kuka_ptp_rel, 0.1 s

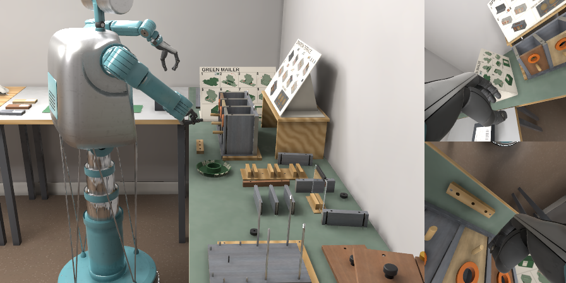R joints 54 -2 -89 84 1 -91 -59, 489 26 114, 92 -39 -12, 3 37 -93, 0, tips 21 45 81, 17 48 125, 6 44 74. L joints 107 74 -97 125 66 -70 56, 459 310 302, 0 0 -100, -100 0 0, 29, tips 15 -25 124, 24 -68 125, 6 -69 125. Torso joints 380. Base. Camera -421 -1787 788, 44 82 -36, 88 -47 2

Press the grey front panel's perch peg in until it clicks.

R: PTP_REL {A1 -0.81, A2 4.56, A3 0.99, A4 6.03, A5 -0.86, A6 1.79, A7 2.11}
L: PTP_REL {A1 -0.01, A2 0.06, A3 0.00, A4 -0.01, A5 0.01, A6 0.05, A7 -0.06}
L: GRIP(28.4)
